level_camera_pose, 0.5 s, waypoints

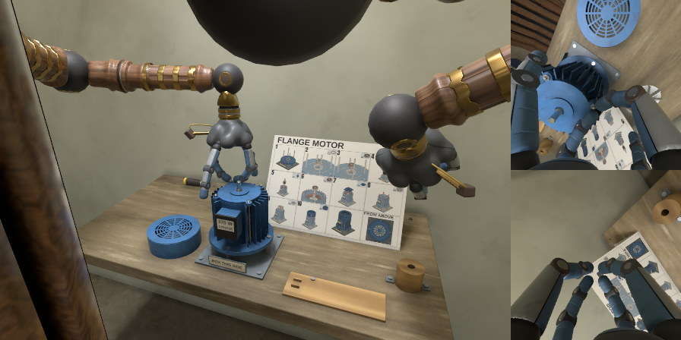R 358 281 629, 53 57 62, -84 27 47, 19, tips 0 -19 179, 19 0 178, 0 19 178, -20 0 178. L -76 379 811, -1 99 -12, -83 6 55, 7, tips 0 13 164, 116 0 177, -5 -13 163, -115 0 177. Base. Camera 569, -1 39 92, 100 2 0
R590570407553557562416527547019t500500500i500500500m500500500r500500500 L481595453499599488417506555007t500500500i500500500m500500500r500500500 B500500500

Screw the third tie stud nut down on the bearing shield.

R589570407554557562416527547019 L481595452499599488420506559000t500498498i530500481m505506498r469500481
